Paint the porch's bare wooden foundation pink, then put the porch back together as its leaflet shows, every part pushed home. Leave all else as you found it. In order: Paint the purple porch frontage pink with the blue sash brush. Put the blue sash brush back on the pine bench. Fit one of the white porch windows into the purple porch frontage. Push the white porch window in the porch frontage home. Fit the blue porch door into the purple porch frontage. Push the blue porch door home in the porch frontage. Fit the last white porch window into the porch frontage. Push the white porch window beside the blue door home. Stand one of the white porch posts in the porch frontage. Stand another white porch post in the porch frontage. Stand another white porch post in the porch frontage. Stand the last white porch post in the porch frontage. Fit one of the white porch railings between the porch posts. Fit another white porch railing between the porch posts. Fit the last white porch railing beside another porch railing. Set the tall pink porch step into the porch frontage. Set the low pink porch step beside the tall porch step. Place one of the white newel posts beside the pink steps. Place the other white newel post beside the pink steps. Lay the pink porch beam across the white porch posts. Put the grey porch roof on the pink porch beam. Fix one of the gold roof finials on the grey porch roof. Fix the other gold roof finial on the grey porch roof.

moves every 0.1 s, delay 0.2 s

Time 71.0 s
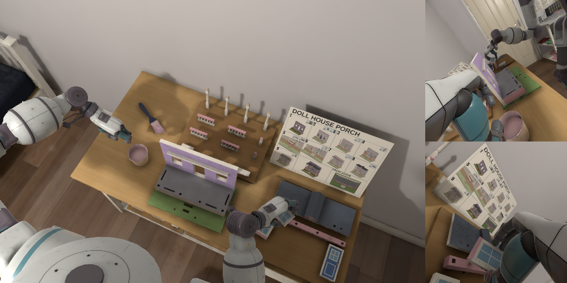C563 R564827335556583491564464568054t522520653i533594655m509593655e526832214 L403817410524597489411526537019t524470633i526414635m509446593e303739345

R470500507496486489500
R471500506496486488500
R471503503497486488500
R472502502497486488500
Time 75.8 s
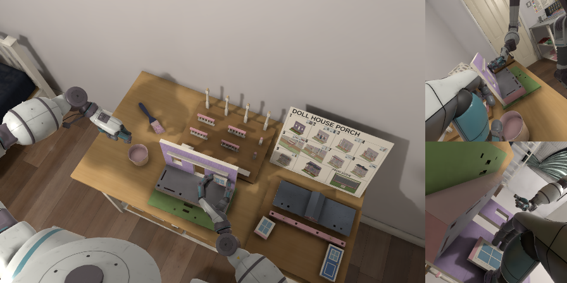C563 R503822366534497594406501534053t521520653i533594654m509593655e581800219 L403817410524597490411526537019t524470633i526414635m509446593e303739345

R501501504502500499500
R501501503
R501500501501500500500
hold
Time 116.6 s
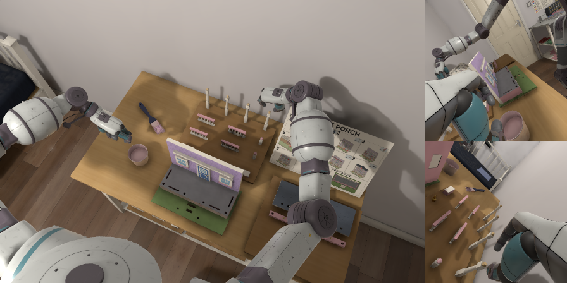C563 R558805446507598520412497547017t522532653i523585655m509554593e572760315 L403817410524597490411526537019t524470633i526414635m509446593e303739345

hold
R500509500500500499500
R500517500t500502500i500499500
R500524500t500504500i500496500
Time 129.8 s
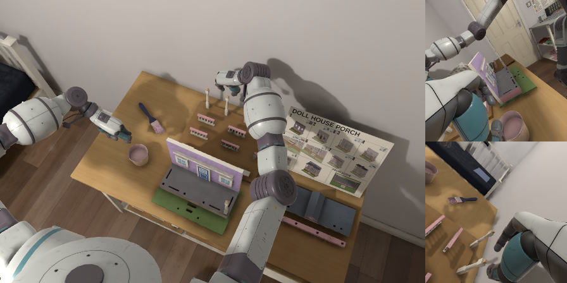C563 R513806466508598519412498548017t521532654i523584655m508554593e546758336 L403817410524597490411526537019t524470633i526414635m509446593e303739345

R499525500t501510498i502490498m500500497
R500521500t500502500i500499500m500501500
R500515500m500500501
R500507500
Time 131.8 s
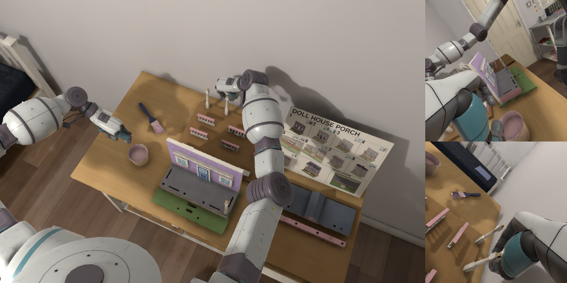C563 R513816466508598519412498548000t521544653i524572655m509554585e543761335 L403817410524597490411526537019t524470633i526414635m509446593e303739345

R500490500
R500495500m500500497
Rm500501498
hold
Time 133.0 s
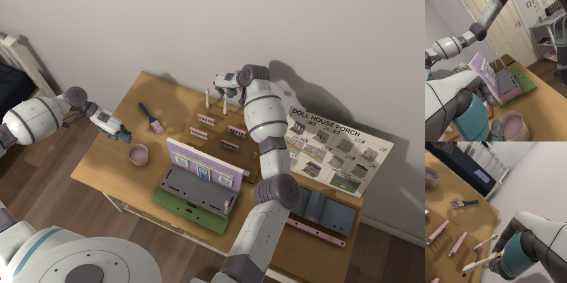C563 R509799456505599514413497550000t521544653i524572655m509556578e554759330 L403817410524596490411526537019t524470633i526414635m509446593e303739345

R485462463495501503500e522496487
R485461464495501503500e520494488
R486459464496501503500e517492489
R486462462495501503500e516493489
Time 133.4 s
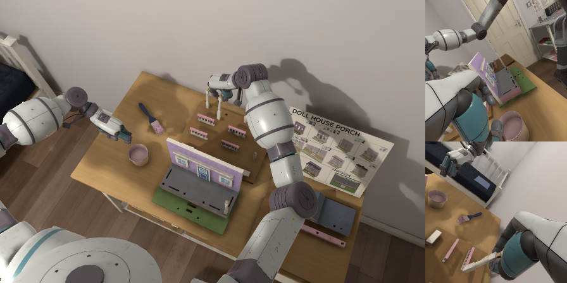C563 R503784442503599510414497551000t521544653i524572655m509556578e564757324 L403817410524596490411526537019t524470633i526414635m509446593e303739345

R487462461495501503500e515492490
R487463461495501503500e515492491
R488462460495501503500e514491491
R488464458495501503500e514492490
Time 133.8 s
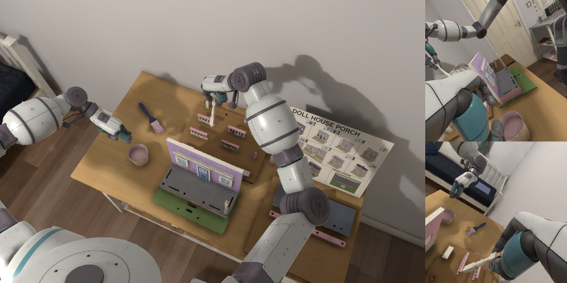C563 R497768426499600504415497553000t521544653i524572655m509556578e571754319 L403817410524596490411526537019t524470633i526414635m509446593e303739345

R489466457496501503500e514492489
R490471454496501503500e515494487
R492476451496501503500e516496485
R494487449496501502500
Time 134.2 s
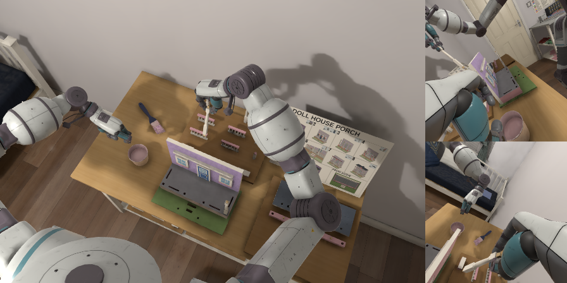C563 R492753407496600500416497555000t521544653i524572655m509556578e577751314 L403817410524596490411526537019t524470633i526414635m509446593e303739345

R496501448
R497516450t504519494
R498529454500500500500
R499539460501500500500
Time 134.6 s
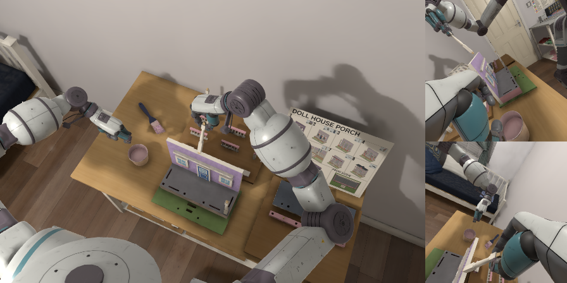C563 R489750385494600497417497556000t521544653i524572655m509556578e585754303 L403817410524596490411526537019t524470633i526414635m509446593e303739345

R500544466502500499500
R499547470503500498500
R498549472504499497500
R498551473505499497500
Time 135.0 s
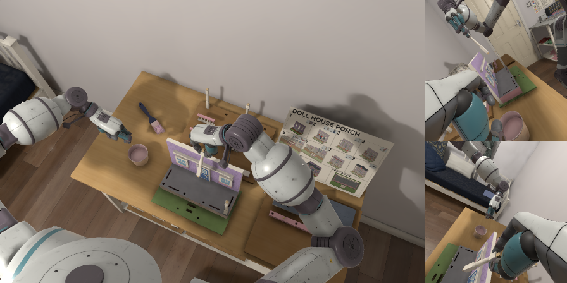C563 R489767369496600500417496556000t522544653i524572655m509556578e591764288 L403817410524597490411526537019t524470633i526414635m509446593e303739345

R497551475505499496500
R497550476506499496500
R496548479508498495500
R496541483508498495500
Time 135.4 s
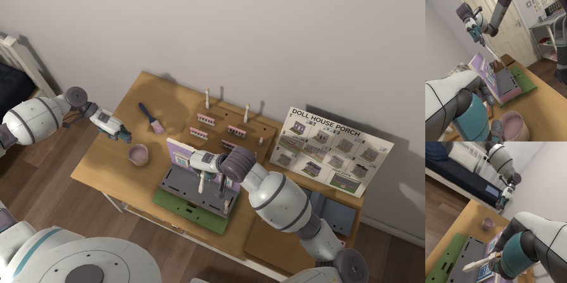C563 R488791357502600509416496555000t522544653i524572655m509556578e594773272 L403817410524597490411526537019t524470633i526414635m509446593e303739345

R498528490507499496500
R499516495505499498500
hold
hold
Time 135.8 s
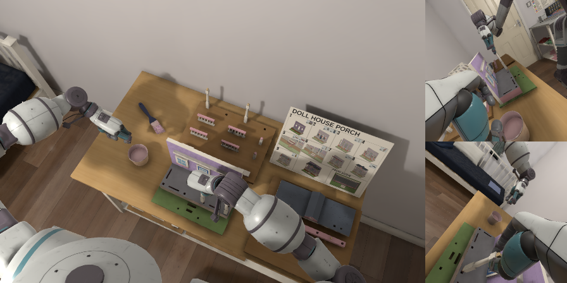C563 R487804353507598518415496553000t522544653i524572655m509556578e594778263 L403817410524597490411526537019t524470633i526414635m509446593e303739345

R500500501
hold
hold
R500502500500500499500
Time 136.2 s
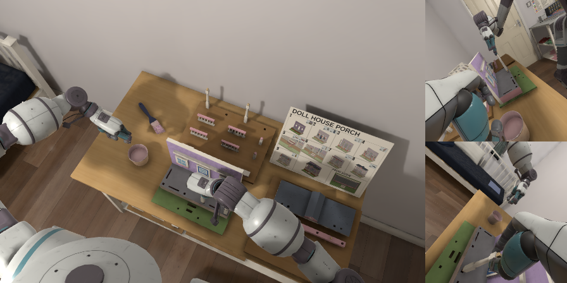C563 R487805352507598519415496552000t522544653i524572655m509556578e594778263 L403817410524597490411526537019t524470633i526414635m509446593e303739345

R500505500500499499500
R500505501500499499500
R500504501
R500503500e501498500
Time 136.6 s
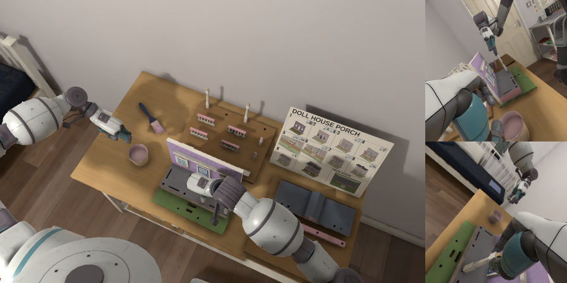C563 R487806352508598519415496552000t522544653i524572655m509556578e593779263 L403817410524597490411526537019t524470633i526414635m509446593e303739345

R500503499
R500504500
R500505500
hold
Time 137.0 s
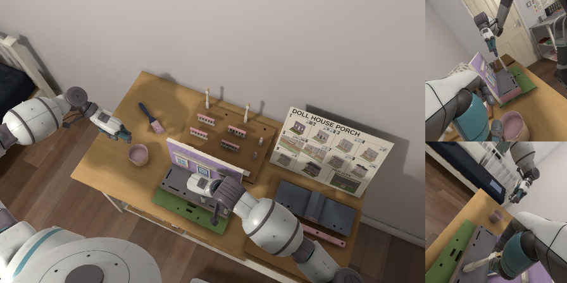C563 R487807353508598520414497552000t522544653i524572655m509556578e594778263 L403817410524597490411526537019t524470633i526414635m509446593e303739345

hold
R501500500
R501497500
R500497500
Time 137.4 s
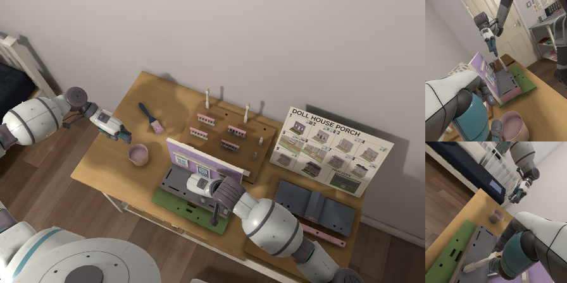C563 R487807352508598520414497552000t522544653i524572655m509556578e594778263 L403817410524597490411526537019t524470633i526414635m509446593e303739345

R500497500
hold
hold
R500501500
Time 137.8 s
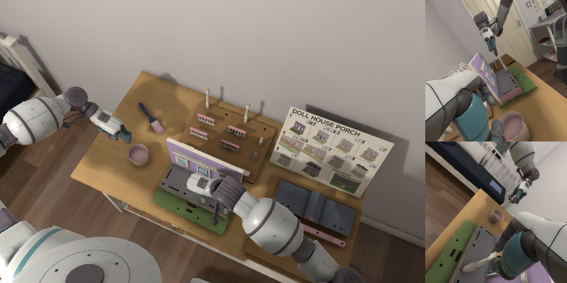C563 R487806353508598519414497552000t522544653i524572655m509556578e594778263 L403817410524597490411526537019t524470633i526414635m509446593e303739345

R500502501
hold
hold
hold
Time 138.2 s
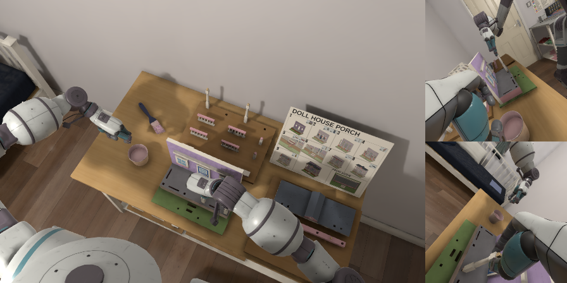C563 R487806353508598519414497552000t522544653i524572655m509556578e594778263 L403817410524597490411526537019t524470633i526414635m509446593e303739345

R499500499
hold
hold
hold
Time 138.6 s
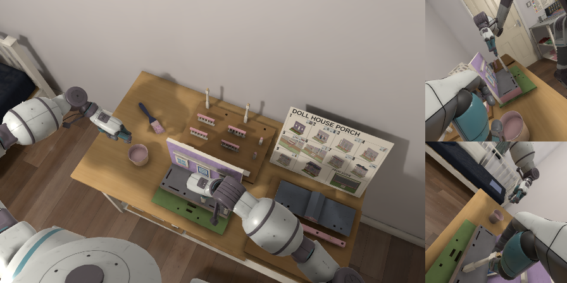C563 R487806352508598519414497552000t522544653i524572655m509556578e594778263 L403817410524597490411526537019t524470633i526414635m509446593e303739345

R501500500500500501500
hold
hold
hold
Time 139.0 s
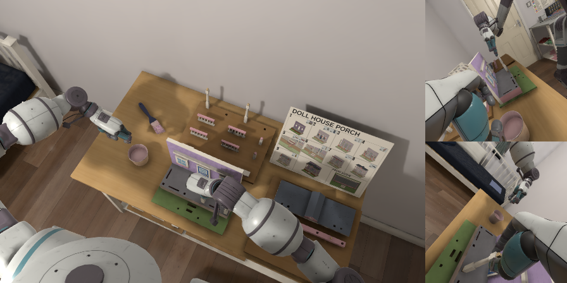C563 R487806352507598519414496552000t522544653i524572655m509556578e594778263 L403817410524597490411526537019t524470633i526414635m509446593e303739345

R500501500
R500502500
R500503500
R500503500
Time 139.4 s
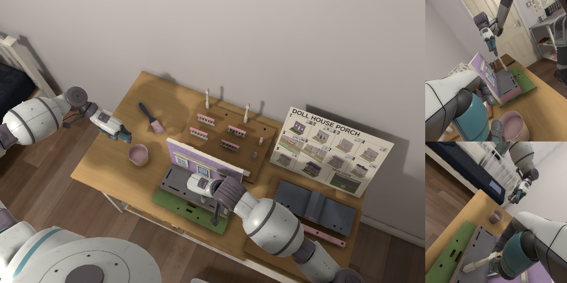C563 R487807352507598519414496552000t522544653i524572655m509556578e594778263 L403817410524597490411526537019t524470633i526414635m509446593e303739345

R500503500
R500502500
hold
hold
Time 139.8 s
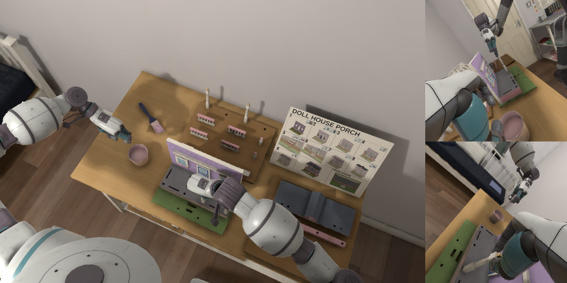C563 R487808353507598519414496552000t522544653i524572655m509556578e594779262 L403817410524597490411526537019t524470633i526414635m509446593e303739345

R499504500
R499507500
R500507500
R500505500t502514496i502487496
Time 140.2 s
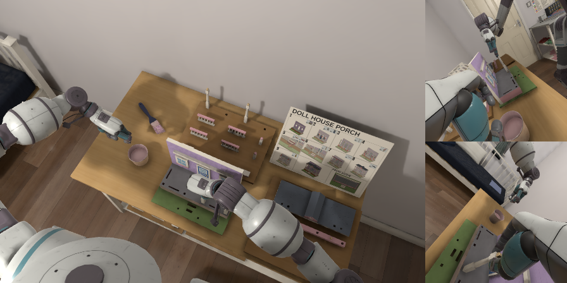C563 R487809353507598519414496552000t522544653i524572655m509556578e593779262 L403817410524597490411526537019t524470633i526414635m509446593e303739345

Rt501505499i501495499
Rt500499500i500501500
R501503500500500499500
Rt501499500
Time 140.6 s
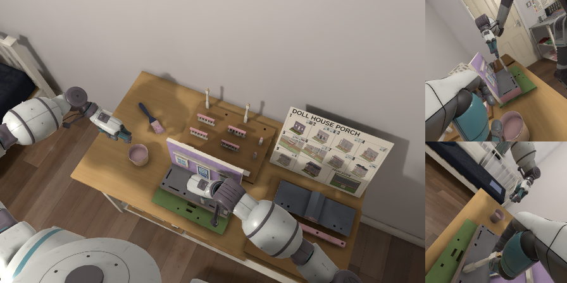C563 R487810352507598520414496552001t522543653i524573655m509556578e593780261 L403817410524597490411526537019t524470633i526414635m509446593e303739345

Ri500501500
Rt500497500i499503500
Rt500494500i499506500m500498503
Rm500500505
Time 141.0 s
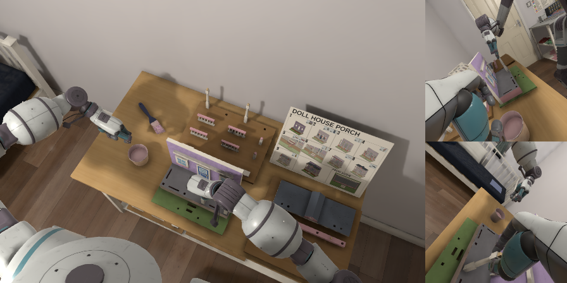C563 R487811353508598520414496552005t522541653i524575655m509556578e593780261 L403817410524597490411526537019t524470633i526414635m509446593e303739345

Rt500497500m500499506
Rm500497507
Rm500499508
hold
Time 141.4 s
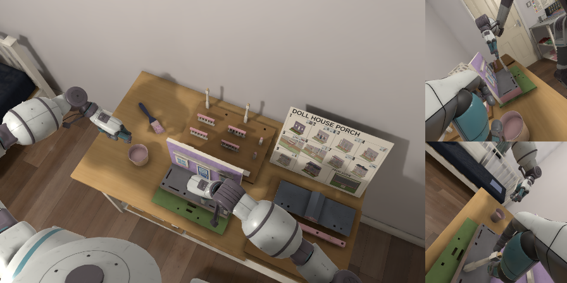C563 R487811353508598520414497552011t522536653i523580655m509554585e593780261 L403817410524597490411526537019t524470633i526414635m509446593e303739345

Rm500502504
Rm500501503
hold
Lt500502504i498496506
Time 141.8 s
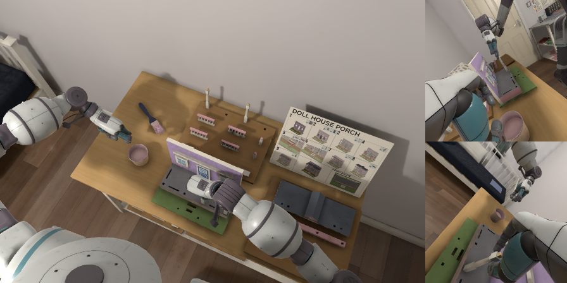C563 R487811353508598520414496552011t522536653i523580655m509554591e593780261 L403817410524597490411526537019t524470633i526414635m509446593e303739345

Lt500514515i496482516
Lt501528519i496467517
Lt499536513i499468510
Lt499527504i500478501
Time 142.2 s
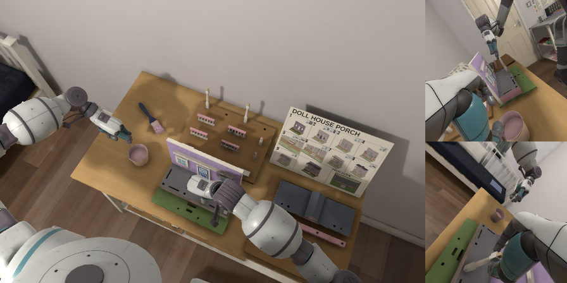C563 R487811353508598520414496552011t522536653i523580655m509555593e593780261 L403817410524597490411526537045t525485649i521393652m509446593e303739345

Lt498514499
Lt498506498i500497499
hold
R500499500 L501500501t499497501i500501501
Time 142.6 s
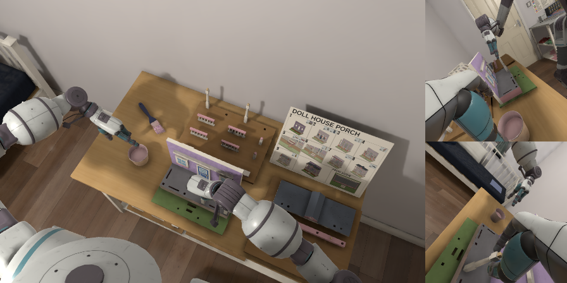C563 R487811353508598520414496552011t522536653i523580655m509555593e593780261 L403817410524597490411526537082t523512653i521371653m509446593e303739345

R500492500 L507498505501500501500t499493501i500504501
R500485500 L515496510503499501500t500490501i500508502
R500480500 L527495518504499502500t500489501i500508501
R502479501499500501500 L536495525503499502500t500491500i500506499
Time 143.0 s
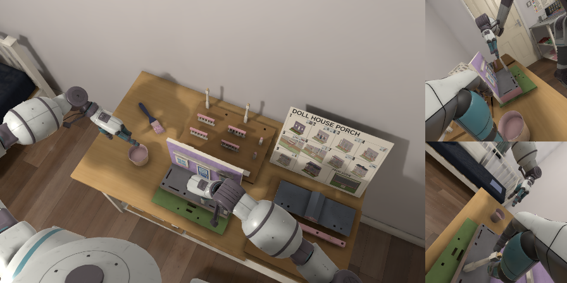C563 R487807352508598520414496552011t522536653i523580655m509555593e594779263 L406816412523597492410525537074t521507653i521379655m509446593e305739347

R511481503496498502500 L542494530503499502500i500504498
R522485504493496503500 L543494531504498502500t500499498i500503498e532503529
R537486503491495503500 L544493531504498502500t500499498i500504499e534500529
R548486500490495504500 L544492532505499502500t500495500i500507500e536501528
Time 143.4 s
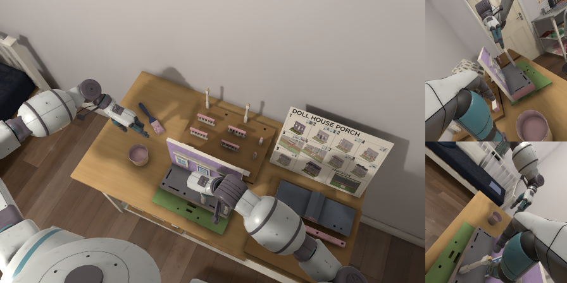C563 R490800353506598517413497550011t522536653i523580655m509555593e597773264 L420814422521598496409521537060t521497654i522388655m509446593e317742358

R553488496490495504500 L543491532505499502500t500491500i500510500e538501527
R555491493492496503500 L543491532504499502500t500490500i500511500e540500526
R555494490494497502500 L542490533504499502500t500489500i500511500e541498525
R554497488496498501500 L542492532505499502500t500490500i500510500e543497523
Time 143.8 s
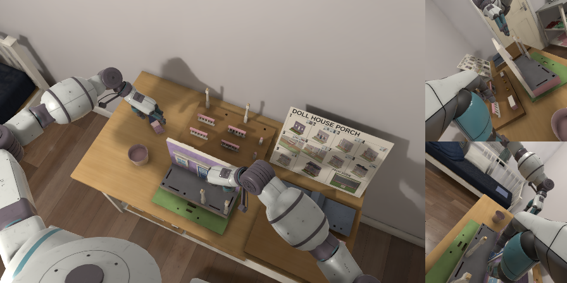C563 R509795351500600504410499544011t522536653i523580655m509555593e604761253 L439811436518598501408516536049t521491653i522397655m509446593e334743370

R554498489497499500500 L543491532505498502500t500490500i501510500e545496521
R555498489 L543489533505498502500t500491500i501510500e548494520
R555501490 L543493532504499502500t500490500i500505500e551495519
R554501491 L544495532505499502500t500499500i500501500e553495517
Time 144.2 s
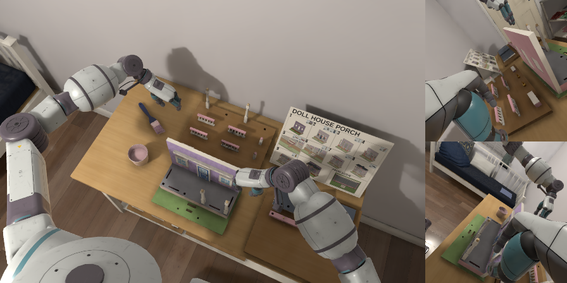C563 R533793347499600499409499541011t522536653i523580655m509555593e609752238 L457807450515599506407512535030t521478653i522410655m509446593e354741380

R551501493500501500500 L544495532505499502500t501497499i501506499m500500499e556495515
R547501494501501499500 L544497531505499502500t500499500i500502500m500500501e560495512
R535503495 L542500529505499503500t500496500i500501500m500500501e562496508
R523502497 L539501526505499503500t500496500e560496505
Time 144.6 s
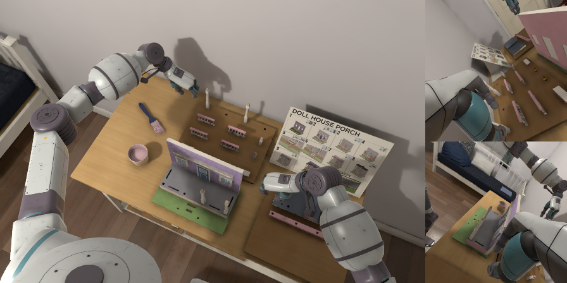C563 R555793343498600499409499542011t522536653i523580655m509555593e611744227 L476804464513599511407508535021t522473653i523416654m509446592e379739386

R511502499 L529503520505499502500t500495499i501506499m500500499e547497501
L518505513504499502500t500499500i500501500m500499500e530498499
L507503507t500498500i500502500
Lt499501501i499497501
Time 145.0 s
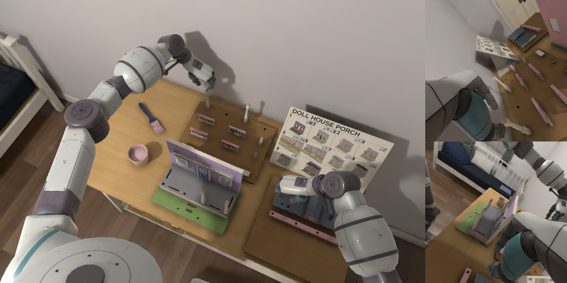C563 R564794342499600500409499542011t522536653i523580655m509555593e611742225 L492805474509598517406503534015t522468653i523419654m509446593e401738387

hold
R501499500501501500500 Lt500501500
R501500500
R500501500500500500500
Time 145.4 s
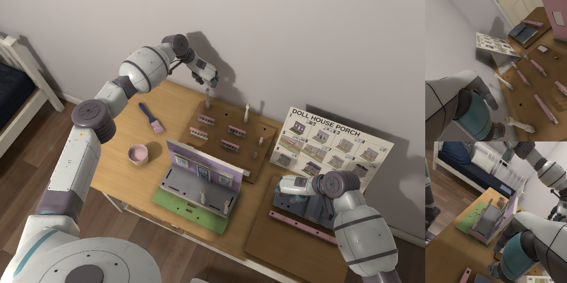C563 R563794342499600500409500542011t522536653i523580655m509555593e611742225 L492806475509598518406502534017t521469654i523416655m509445593e401738387

L500501500
R500500500 L500508500
L500517500t500498500i500503500
L500524500i500502500
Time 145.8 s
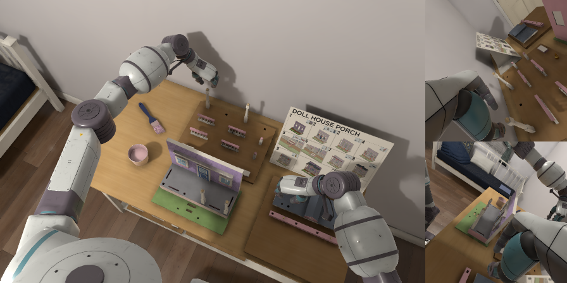C563 R564794342499600500410499543011t522536653i523580655m509555593e611742225 L492806475509598518406502534017t521469653i523416655m509445593e402739387

L501524500t500495499i501507498m500500499
L501521499t500499500i500502500m500501500
L500515499i500501500
L499507500t501494499i501506499m500500498
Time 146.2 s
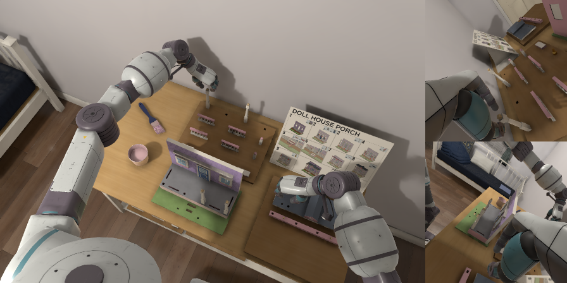C563 R564794342499600500410499543011t522536653i523580655m509555593e611742225 L492816474509598518406502534012t522465653i523421654m509445593e405744386

Lt500500501i500501500m500499500
Lt500499500i500501500
Lt500495499i501505499m500500498
L500501500t500497500i500501500m500500501
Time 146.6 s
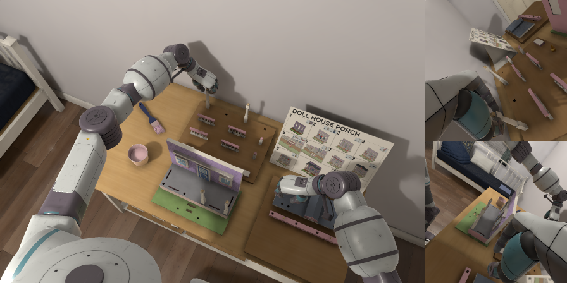C563 R564794342499600500410499543011t522536653i523580655m509555593e611742225 L492819474509598518406502534010t522464653i523423655m509445592e405745385

Lt499497501i500502501
Lt500498501i500501501
Lt500496500i501504500
Lt500494500i501505500
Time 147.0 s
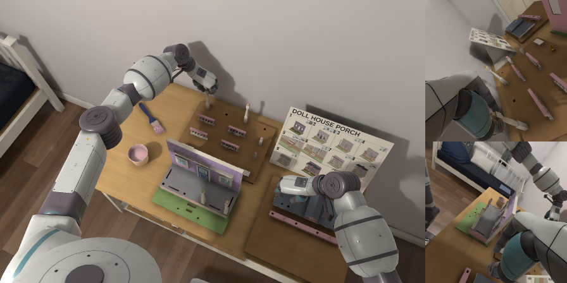C563 R564794342499600500410499543011t522536653i523580655m509555593e611742225 L492819474509598518406502534005t521460653i524425655m509445593e405745385

Lt500497499i500503499m500500499
Lt501490497i501509497m500501497
Lt502483494i503516494m500501496
Lt502481493i503518493m500500496
